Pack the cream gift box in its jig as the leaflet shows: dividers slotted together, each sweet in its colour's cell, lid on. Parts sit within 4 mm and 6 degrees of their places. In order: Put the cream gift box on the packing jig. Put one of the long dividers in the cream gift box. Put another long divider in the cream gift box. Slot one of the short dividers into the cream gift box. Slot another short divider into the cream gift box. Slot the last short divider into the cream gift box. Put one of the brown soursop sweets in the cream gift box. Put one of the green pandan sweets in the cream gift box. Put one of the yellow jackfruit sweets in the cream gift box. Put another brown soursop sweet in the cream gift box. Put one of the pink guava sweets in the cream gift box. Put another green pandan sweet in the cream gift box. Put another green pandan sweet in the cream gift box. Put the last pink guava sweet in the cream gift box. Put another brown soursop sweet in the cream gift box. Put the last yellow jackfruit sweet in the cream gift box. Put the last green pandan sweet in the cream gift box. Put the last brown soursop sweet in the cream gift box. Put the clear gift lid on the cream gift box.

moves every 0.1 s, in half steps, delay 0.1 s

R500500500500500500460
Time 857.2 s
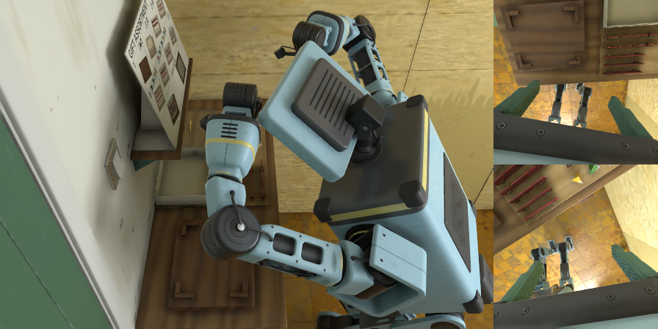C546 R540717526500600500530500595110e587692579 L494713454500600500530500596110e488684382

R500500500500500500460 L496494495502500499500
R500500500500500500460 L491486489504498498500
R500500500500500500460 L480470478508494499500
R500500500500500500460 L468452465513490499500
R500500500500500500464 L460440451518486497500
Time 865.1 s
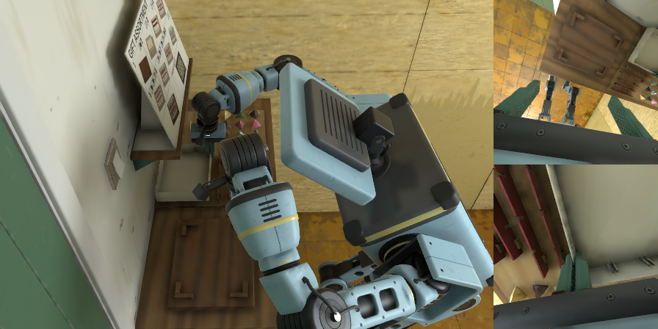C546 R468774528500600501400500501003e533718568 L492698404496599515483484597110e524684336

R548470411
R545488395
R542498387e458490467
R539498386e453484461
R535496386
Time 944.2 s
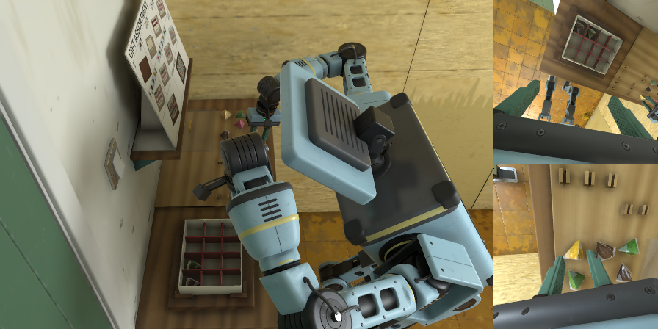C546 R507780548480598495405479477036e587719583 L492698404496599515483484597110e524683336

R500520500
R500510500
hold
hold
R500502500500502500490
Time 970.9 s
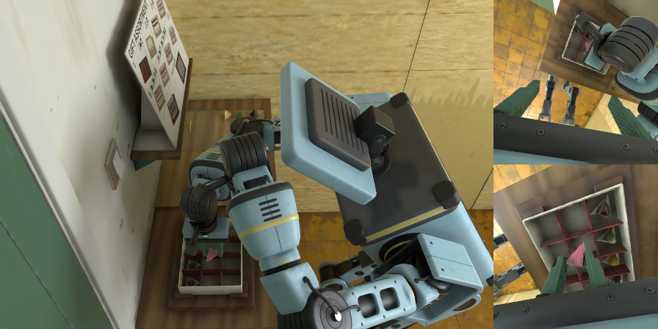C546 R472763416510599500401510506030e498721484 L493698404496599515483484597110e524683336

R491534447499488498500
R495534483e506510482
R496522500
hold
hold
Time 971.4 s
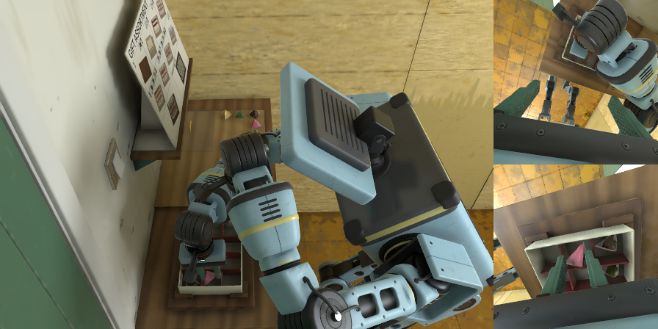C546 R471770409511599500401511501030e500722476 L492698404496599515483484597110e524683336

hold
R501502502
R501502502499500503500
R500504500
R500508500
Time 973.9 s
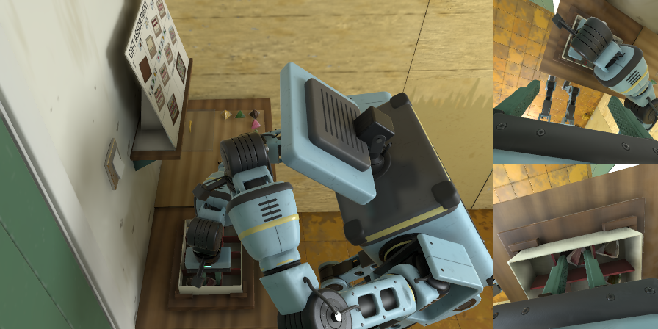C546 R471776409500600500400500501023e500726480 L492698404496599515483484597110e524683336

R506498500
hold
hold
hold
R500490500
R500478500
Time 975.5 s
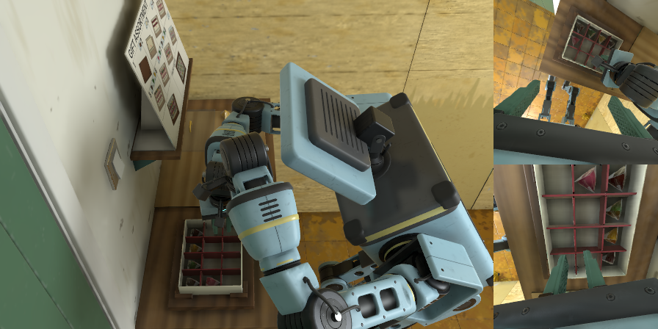C546 R480761446494600498403494477026e500721524 L492698404496599516483484597110e524683336

R529510627499474503500e552516626
R529510627500472504500e565512620
R527510627500472504500e579508619
R529512627499472503500e593506615
R528510625497472503500
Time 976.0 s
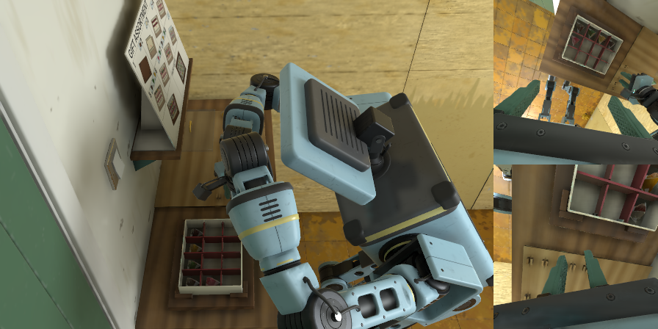C546 R487763480491599495412490453029e520724557 L493698404496599515483484597110e524683336

R528508625497472503504
R528508625497472503500
R529508622497474503500
R529510622497474503500
R528510625497474503500
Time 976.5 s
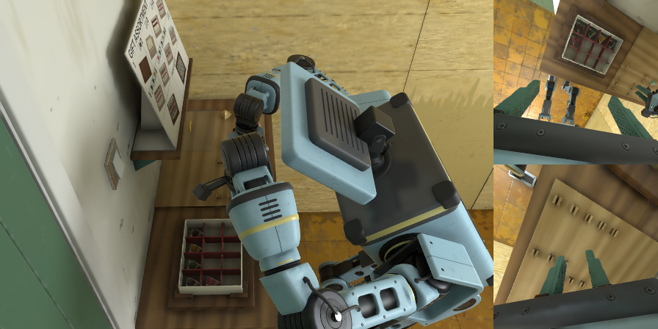C546 R495766513490599489427485433033e553723579 L493698404496599515483484597110e524683336

R528508625497474503500
R530508624497476503504
R528508625499476503500e597484510
R527510623499478503500e583490502
R525516613497480503500e566492498
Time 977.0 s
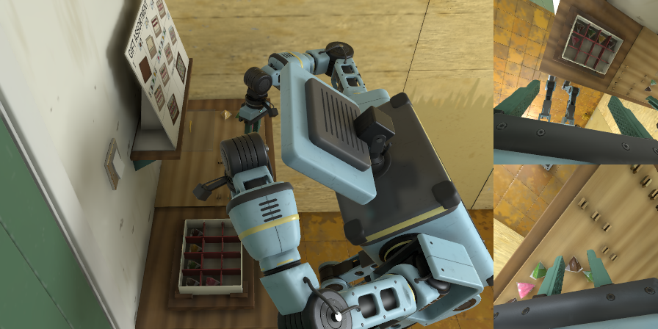C546 R503768547490598484445481419037e582718583 L493698404496599515483484597110e524684336

R523526599498484501500
R514532561500490500500
R505534522
R502522504500498500500
R500508500
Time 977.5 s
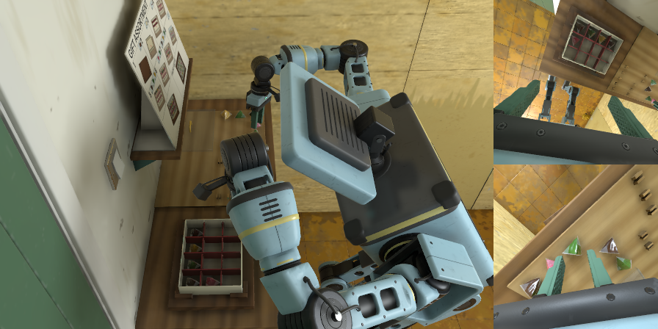C546 R507775564491598481453479414037e588716583 L492698404496599515483484597110e524683336

hold
hold
R499508498
R499520498503498501500
R499532498
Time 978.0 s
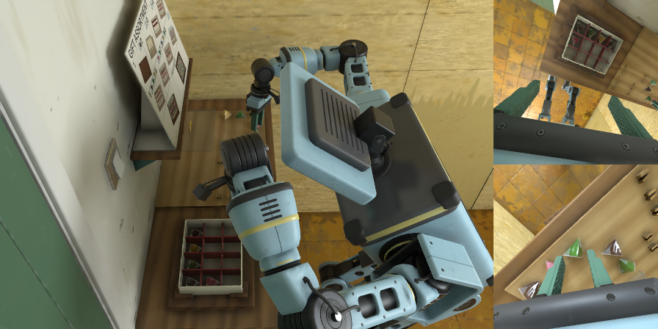C546 R507778564491598481454479414037e588716583 L492698404496599515483484597110e524683336

R499538498
R500532500
R498520501
hold
R500504500
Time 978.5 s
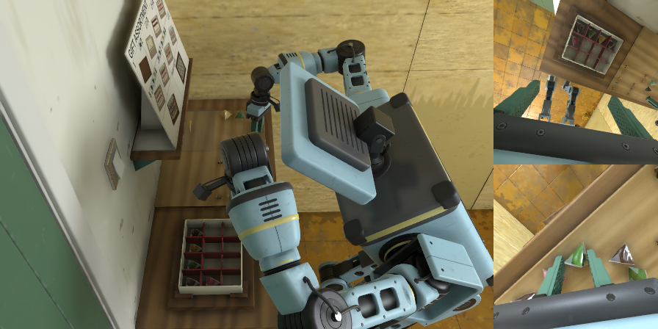C546 R507784564491598482455480413037e587716583 L493698404496599515483484597110e524683336

R500502500500500500489
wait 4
R500502500500500500495
hold
hold
R500488500
R500472500
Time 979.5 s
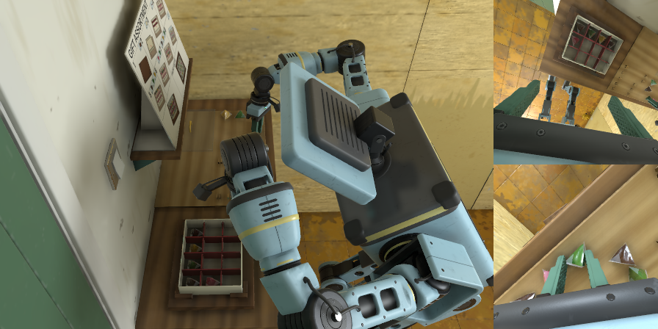C546 R507784564491598482455480413030e587716583 L493698404496599515483484597110e524683336

R500444500
R500422494500502500500
R492416464501508497500
R482428431503516497500
R474458400505522496500
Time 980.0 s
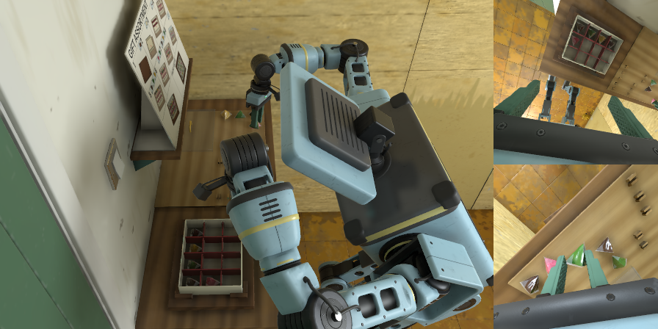C546 R506767559491598483451481415030e585716583 L493698404496599515483484597110e524683336

R469486383505524496500
R468500377507524495500
R468500377507526495500
R468498375504528494500e372524473
R468498375504530494500e366518458
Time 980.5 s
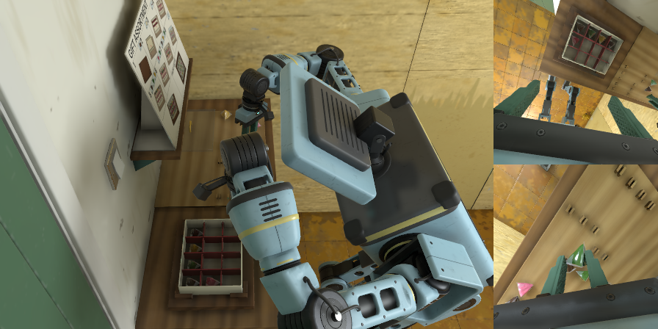C546 R498763528492599491432488428030e557722580 L492698404496599515483484597110e524683336

R468498375504530494500e363512442
R468498377504530494500e369510429
R468498377504530494500e373506412
R470500374505530491500e382504404
R470498374503530492500e392500391
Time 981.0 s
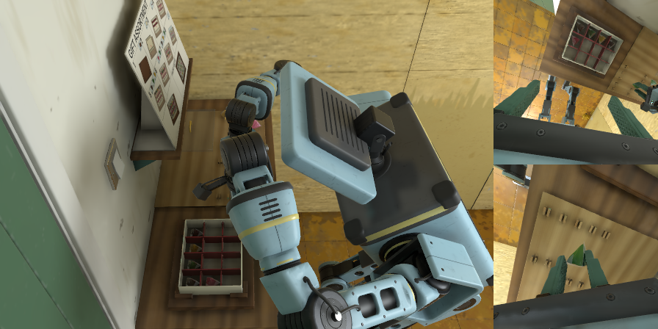C546 R489763494496600498414495449030e522724559 L492698404496599515483484597110e524683336

R470498374503530492500e408496387
R471498373503530492500e422478385
R470496374501530493500e436468382
R470498376501528493500e448480379
R470498374500528494500e458490377
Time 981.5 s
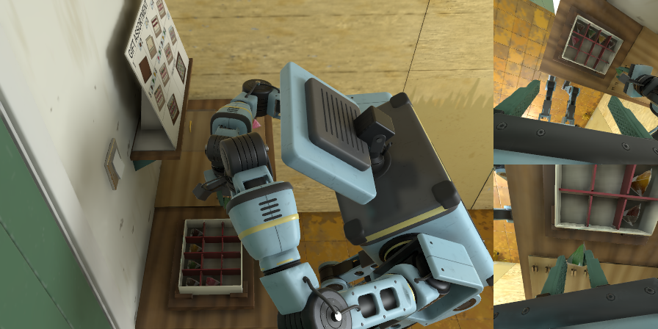C546 R481762460504600501403504475030e502720527 L493698404496599515483484597110e524683336

R469500372500526494500e468494370
R468500375500524496500e480494374
R471510384498522496500e490498383
R477526401498518496500e500508400
R483532442499510498500
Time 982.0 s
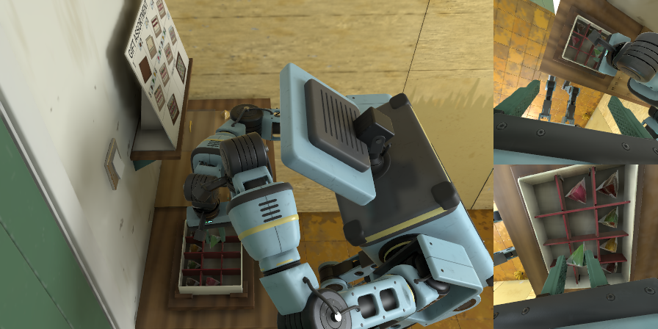C546 R473764427510599501401510498030e497719494 L492698404496599515483484597110e524684336

R492536480498504501500
R496524500
hold
hold
hold
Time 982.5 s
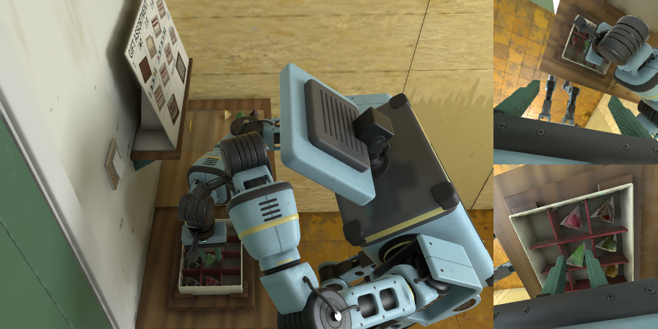C546 R471769422510599500401510501030e497721492 L492698404496599515483484597110e524684336

R500504500
R500508500
R500512500
R500512500
R500510500
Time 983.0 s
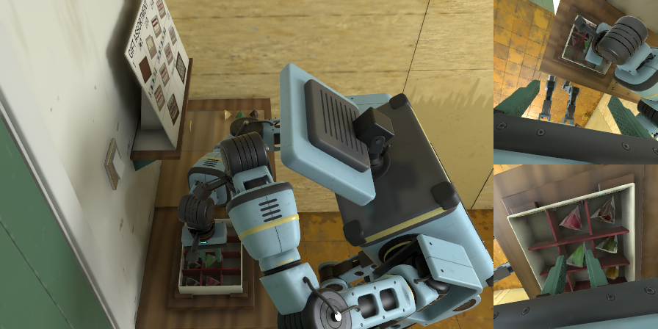C546 R471771422511599500401511501030e497723492 L492698404496599515483484597110e524684336

R496506500
R494504500
hold
R500504500
R500506500
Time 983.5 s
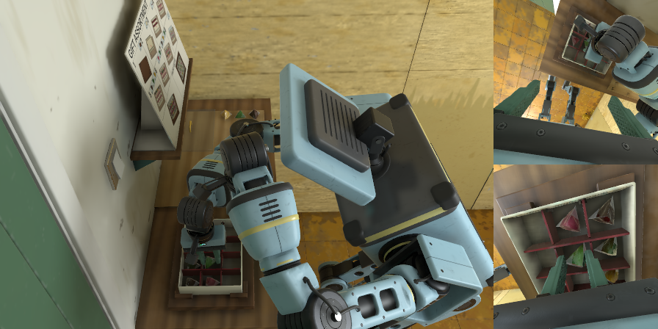C546 R471772422510599500401510501030e497723491 L492698404496599515483484597110e524684336

R500508500500500504500
R502510499501500513500
R503512501501500517500
R502510499501500513500
R500510500500500504500
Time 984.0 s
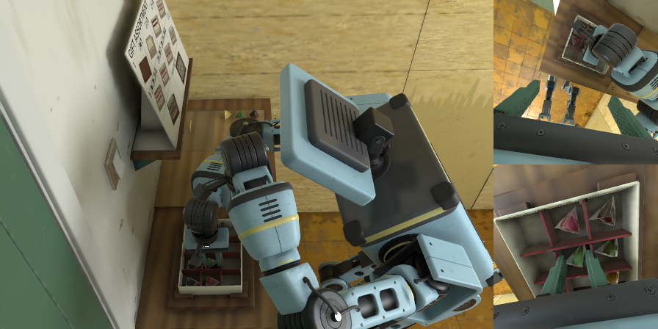C546 R471775422501600500400501501030e497724494 L492698404496599515483484597110e524684336

R500512500
R500512500500500500510
R500508500
R500504500500500500495
R500502500
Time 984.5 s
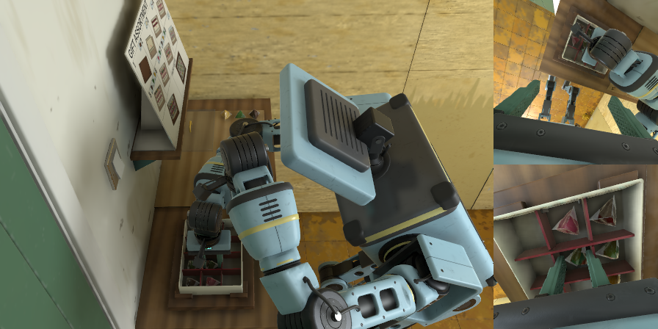C546 R471777422500600500400500501033e497725494 L493698404496599515483484597110e524684336

R502496499
R503492501500500500495
R504492500
R504498500
hold
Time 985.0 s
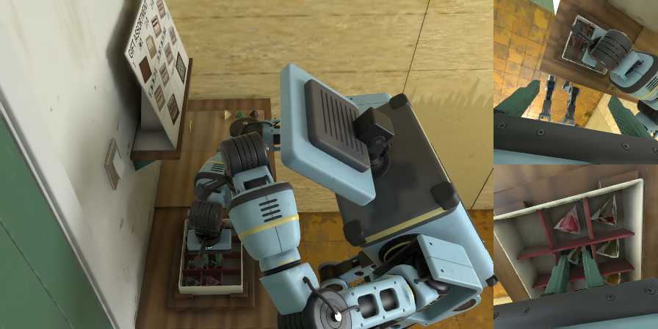C546 R472776422501600500400501501023e497725494 L493698404496599515483484597110e524684336

hold
R502490499
R502478499
R500456500
R500440506500502500500e500462506
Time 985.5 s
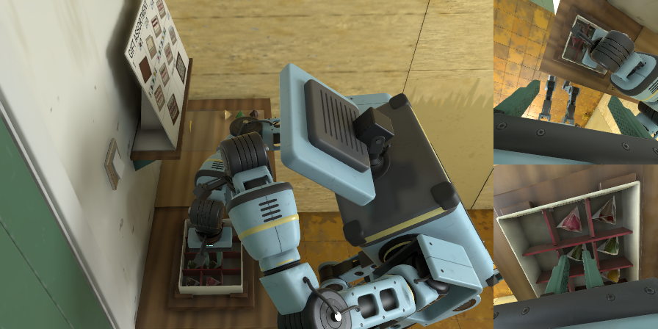C546 R472771422501600500400501501023e497722494 L492698404496599515483484597110e524684336

R504434535501504502500
R508442570501506502503
R512468601501508502500
R514494618500510504500
R516508623500512504500e523508625
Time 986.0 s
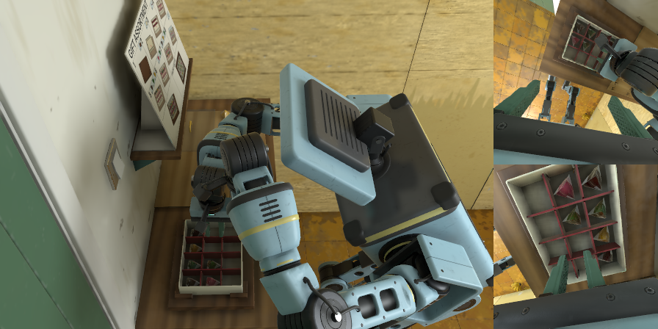C546 R474760442498600500400498507026e498717514 L492698404496599515483484597110e524684336

R517508625501512502500e533506623
R516508628501512502500e544504616
R516510628502512504500
R515510626502512504503
R517512625503512503500
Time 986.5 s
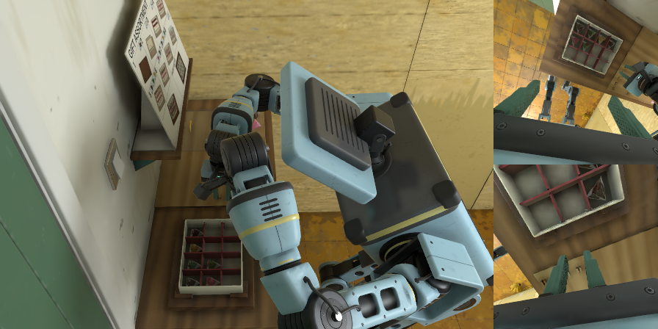C546 R479762476494600501402494518029e511719546 L493698404496599515483484597110e524683336

R514508624502512504500
R514508624502512504500e582504587
R514506624502514506500e587500579
R517506625502514506503e595500573
R517508625503512503500e595500562
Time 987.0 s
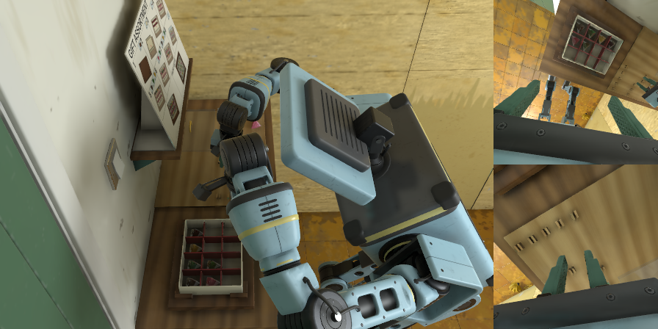C546 R483764510489599503405489530032e534720569 L492698404496599516483484597110e524684336

R515510626503512503500e596500553
R514510624502514506500e599500546
R514506624502514506500
R515506626502512504500
R517508625503512503503
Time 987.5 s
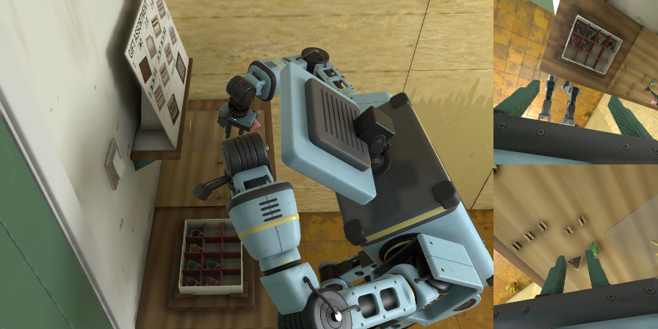C546 R487766544486599506410485541032e559720581 L493698404496599515483484597110e524683336

R514508624504512505500
R514508624504510505500
R515506626502510504500
R516508623502510504500
R514516613503510503500
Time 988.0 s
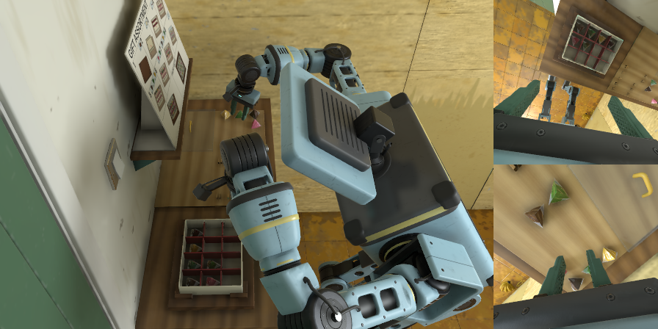C546 R492768578483598510415481549035e576719583 L493698404496599515483484597110e524683336

R512526597503508503503e522504502
R507532560
R503532523501502502500
R501520502
hold
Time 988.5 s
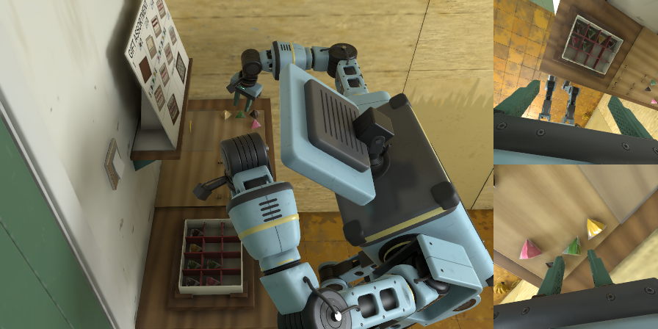C546 R493775591482598511417479552038e580720583 L492698404496599515483484597110e524684336

hold
hold
R500510500
R500520500
R498532501499500498500
